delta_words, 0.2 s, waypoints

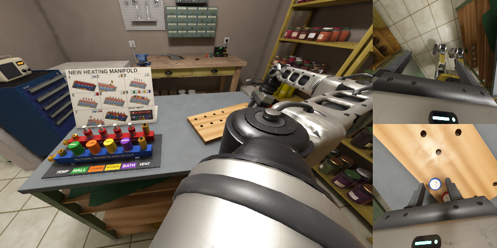R 321 348 531, -28 96 3, 11 0 99, 51. L -359 109 -195, 0 100 0, 47 0 88, 110. Base. Head -62 38. Camera 428, 0 62 78, 100 0 0

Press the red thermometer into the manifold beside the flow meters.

R right 40 down 6 away 13 ccw 2 L right 0 B500500500
